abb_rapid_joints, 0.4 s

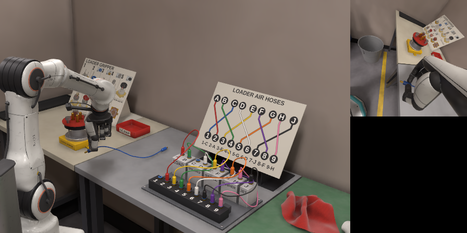R joints 10 -3 120 13 52 -68, 522 4 121, -16 -4 -99, 86 48 -16, 0, tips 25 53 154, 26 79 156, 9 64 89, -15 60 79, -31 59 72. Torso joints 467. Base. Camera -938 -658 890, 91 21 -36, 23 -97 2
MoveAbsJ [9.7,-3.0,120.2,12.9,52.0,-67.6], vmax, fine, tool0;
g_MoveTo 0.0;
Set_thumb [24.9,52.9,154.0];
Set_index [25.9,79.4,156.2];
Set_middle [9.0,64.1,88.6];
Set_ring [-14.6,60.4,79.0];
Set_little [-31.3,59.5,72.2];
Set_torso [466.5];
Set_base [0.0,0.0,0.0];

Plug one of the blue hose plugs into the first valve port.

MoveAbsJ [3.4,-9.5,122.8,-15.4,45.9,-36.6], vmax, fine, tool0;
g_MoveTo 0.5;
Set_thumb [27.9,76.8,139.9];
Set_index [30.9,56.5,142.1];
Set_middle [9.0,64.3,88.6];
Set_ring [-14.5,61.4,79.0];
Set_little [-30.6,59.4,72.1];
Set_base [0.0,-0.1,0.0];
